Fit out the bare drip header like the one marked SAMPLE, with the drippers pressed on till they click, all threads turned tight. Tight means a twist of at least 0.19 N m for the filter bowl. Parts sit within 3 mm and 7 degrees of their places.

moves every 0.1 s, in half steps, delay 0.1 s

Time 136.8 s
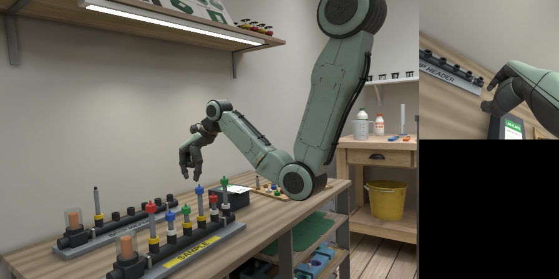C506 R481561515493600500433496575018t519531648i520582650m508552589r487549579e557554445

R595490551500494498500
R595490551500494498500
R594494553500492498500
R594500553500492496500
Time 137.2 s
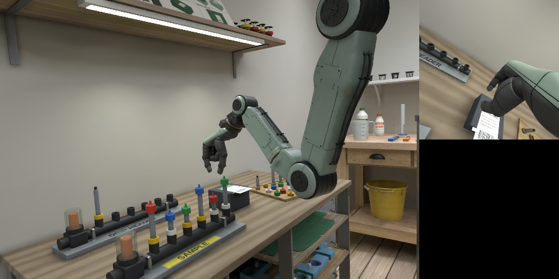C506 R503559527494600500430495571018t519531648i520582650m508552589r487549579e564554448

R595506551502494496500
R595514551502494498500
R595520551500494498500
R593526551500494498500
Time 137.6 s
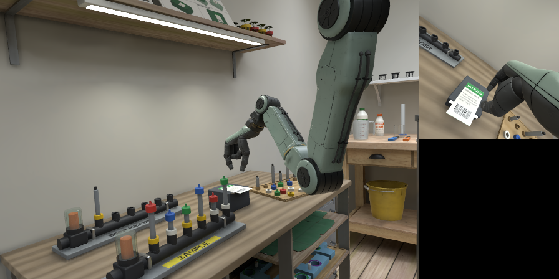C506 R524561539495600501426496567018t519531648i520582650m508552589r487549579e570554453

R591530551502494498500
R591530549502494496500
R591530549500492496500
R591530549500492498500
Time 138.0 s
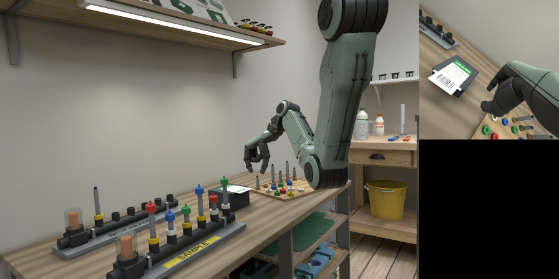C506 R545567550496600501422496563018t519531648i520582650m508552589r487549579e577552458

R591532549502494498500
R589538549502494498500
R581544546502494498500
R559550531
